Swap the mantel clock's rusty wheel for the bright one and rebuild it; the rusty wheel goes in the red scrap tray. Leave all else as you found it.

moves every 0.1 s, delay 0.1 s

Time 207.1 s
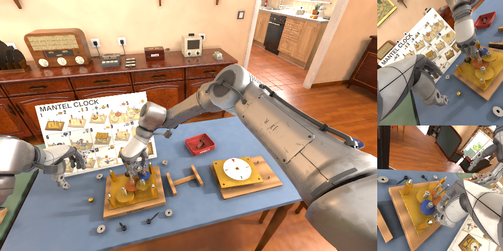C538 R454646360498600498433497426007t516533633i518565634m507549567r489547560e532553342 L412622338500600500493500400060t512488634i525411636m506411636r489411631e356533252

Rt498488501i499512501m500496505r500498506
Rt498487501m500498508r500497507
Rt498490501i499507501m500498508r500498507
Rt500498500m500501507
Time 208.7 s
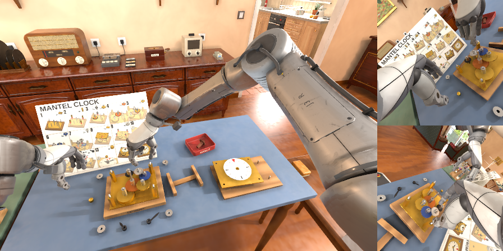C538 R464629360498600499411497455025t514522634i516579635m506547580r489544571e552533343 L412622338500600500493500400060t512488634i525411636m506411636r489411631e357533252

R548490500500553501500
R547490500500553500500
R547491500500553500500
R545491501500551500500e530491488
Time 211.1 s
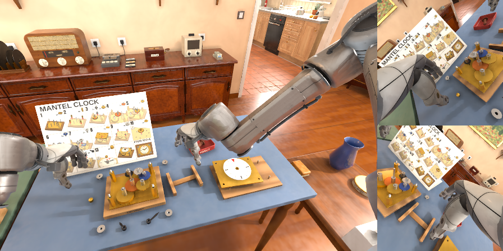C538 R502621362497600501446498584095t509495634i524606637m506607635r488607632e592521332 L415621338500600499495499400060t512488634i525411636m506411636r489411631e358532255

R562508511482537508500t502510500m500489500r500489500 L560499515490479499500
R565513511481540508500t502510500i500496499m500489500r500489500 L563504516489477498500e552496568
R564514510481541508500t501504500i500493499m500495500r500496500e535508477 L563505516490477497500e556497562
R564513508480541508500t501504500i500490500m500496500r500497500e532508477 L562504515491477497500e558500555
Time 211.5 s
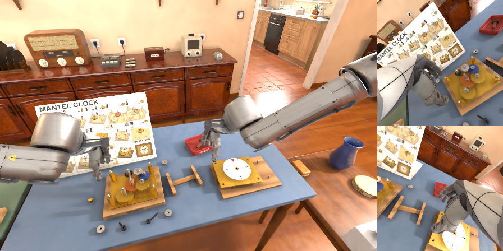C538 R524623365482597482489516598072t512508634i525600636m506593635r489593632e608524323 L436620344505599487523486404060t512488634i525411636m506411636r489411631e372529278

R565513507480541507500t500503500i500499500e526504478 L561504513491477496500e558505548
R564512507481541507500t501523497i499491500m500492499r500498500e519500481 L560504513492477495500e556507540
R562515507481541507500t500501500i500498500m500499500e515501485 L559505513492477493500e554511534
R560519507480541507500t500508500i500493500m500498500e514510489 L559504514493477493500
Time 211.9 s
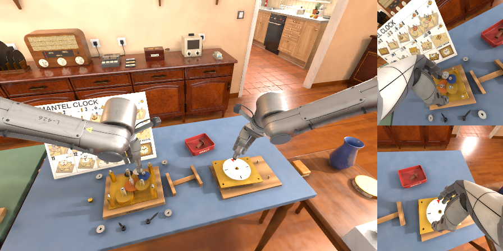C538 R550628368457586474541545580058t513516634i525593636m506588635r489590632e621526312 L462622349517596477552471419060t512488634i525411636m506411636r489411631e395530297

R551526505481538507500t498490501i501500500m500504501 L559504514493477492500
R533535502483535506500t499494500m500502500 L559505513494477492500
R516539501487527504500m500502500 L558505513495477491500
R505535500493515501500i500501500 L557506512496477490500e548520514
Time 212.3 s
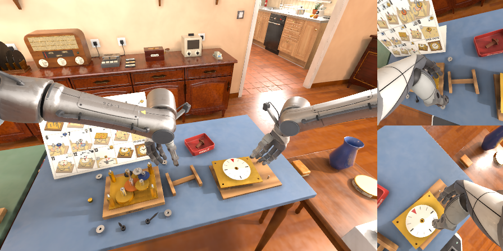C538 R569639370434573482566567533056t513516634i525588636m506588636r489590632e625531309 L488624355536590475571457445060t512488634i525411636m506411636r489411631e416536308

R501524499498506500500 L558505512497477490500
R499510498 L559504511498477490500
L557510509499477490500
L550522509499477489500
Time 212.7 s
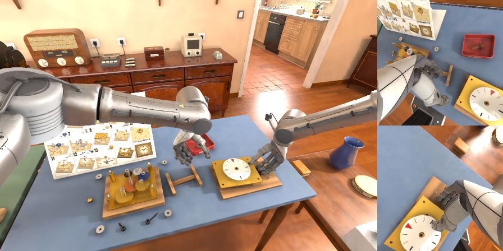C538 R571650371431571487569570519058t512513634i525589636m506587635r489590632e623536313 L514626361554583485578444473060t512488634i525411636m506411636r489411631e436544312

R499500498m500503500 L537535507500478489500e528533500
L519543503501480490500
Rm500504501 L505542499502484493500
Rm500505501 L498536498502491496500
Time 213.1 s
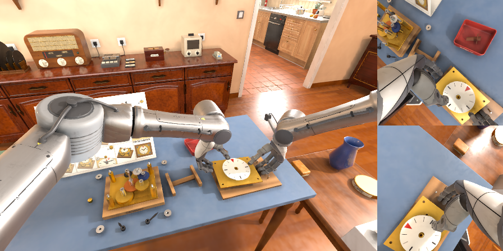C538 R571650371431571487569570519058t512513634i525589636m507586635r489590632e622536314 L531639365567574503574433499060t512488634i525411636m506411636r489411631e447557312

Rm500505501 L497525498
Rm500505501 L498512498
L499502499
L499499499
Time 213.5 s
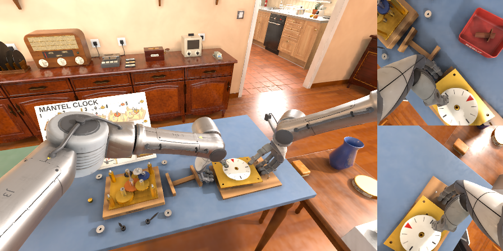C538 R571650371431571487569570519059t512513634i525589636m507587635r489590632e622536314 L531650365569572509572430503060t512488634i525411636m506411636r489411631e447565312

Rm499506500
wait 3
Rm500506500
L498499499
Rm500507500
hold
